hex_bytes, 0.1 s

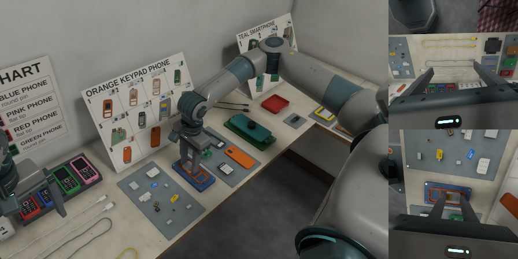R 18 785 682, 0 100 0, -69 0 72, 43. L -314 590 315, 0 100 0, -63 0 -78, 128. Base. Camera 1616, 3 67 74, 100 -4 0

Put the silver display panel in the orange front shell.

800800800800800800A34800800800800800800000800800800
